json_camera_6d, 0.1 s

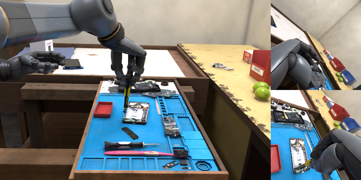R -23 -26 691, 0 92 39, 73 -27 63, 4, tips 17 35 123, 24 55 124, 6 56 124, -14 43 56. L -237 -82 762, 99 10 -2, -6 40 -91, 42, tips 17 -17 124, 26 -76 124, 6 -75 124, -13 -41 66. Camera 353, 3 -93 -36
{"right": {"position": [-0.023, -0.026, 0.691], "rotation": [-0.684, -0.283, 0.672, 0.729, -0.271, 0.629], "gripper": 0.004, "thumb": [0.017, 0.035, 0.123], "index": [0.024, 0.055, 0.124], "middle": [0.006, 0.056, 0.124], "ring": [-0.014, 0.043, 0.056]}, "left": {"position": [-0.237, -0.082, 0.762], "rotation": [0.087, -0.908, -0.409, -0.061, 0.405, -0.912], "gripper": 0.042, "thumb": [0.017, -0.017, 0.124], "index": [0.026, -0.076, 0.124], "middle": [0.006, -0.075, 0.124], "ring": [-0.013, -0.041, 0.066]}}

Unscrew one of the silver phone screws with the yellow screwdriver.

{"right": {"position": [-0.021, -0.023, 0.691], "rotation": [-0.903, -0.190, 0.384, 0.428, -0.358, 0.830], "gripper": 0.000, "thumb": [0.017, 0.046, 0.120], "index": [0.024, 0.050, 0.123], "middle": [0.006, 0.050, 0.122], "ring": [-0.013, 0.043, 0.056]}, "left": {"position": [-0.236, -0.082, 0.762], "rotation": [0.089, -0.909, -0.408, -0.060, 0.404, -0.913], "gripper": 0.042, "thumb": [0.017, -0.017, 0.123], "index": [0.027, -0.076, 0.124], "middle": [0.006, -0.076, 0.124], "ring": [-0.013, -0.041, 0.066]}}
